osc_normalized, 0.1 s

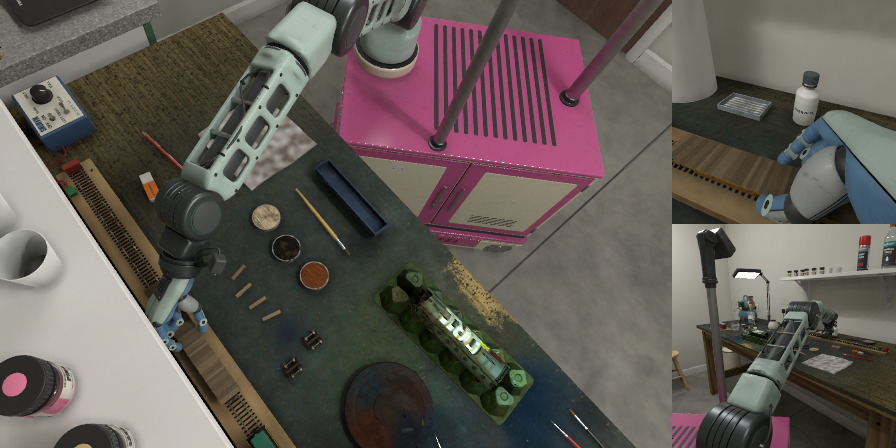R 585 844 42, -39 43 -81, 70 71 3, 20, tips 13 17 104, 12 61 105, 5 38 52, -8 35 47, -18 35 43. Camera 403 968 803, -5 -43 -90, -99 -9 9

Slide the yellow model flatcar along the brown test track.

[-0.002, 0.005, -0.010, 0.000, 0.000, 0.000, 0.89, 0.000, 0.000, 0.000, 0.000, 0.000, 0.000, 0.000, 0.000, 0.000, 0.000, 0.000, 0.000, 0.000, 0.000, 0.000]
